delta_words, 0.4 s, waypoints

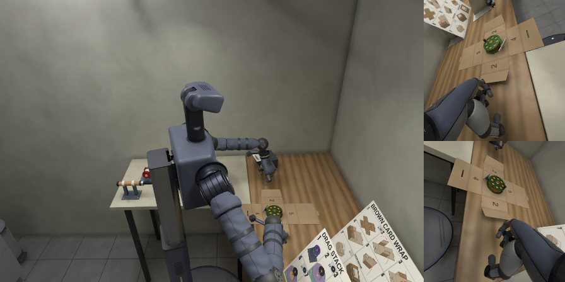R 212 1138 885, -13 97 -20, 53 24 81, 25, tips 16 19 107, 16 75 108, 6 44 74, -10 40 66, -21 39 60. L 250 1138 1392, -11 97 22, -42 -25 87, 25, tips 17 -19 107, 17 -75 108, 6 -43 75, -10 -40 66, -21 -39 59. Base. Camera 1192, -3 52 85, 100 6 0

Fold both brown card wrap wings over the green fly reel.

R left 24 up 1 near 29 tipnear 7 cw 1 tipleft 4 open 1t500500500i500500500m500500500r500500500l500500500 L left 20 up 1 away 31 tipaway 7 tipleft 3 close 1t501500500i500500500m500500500r500500500l500500500 B500500500
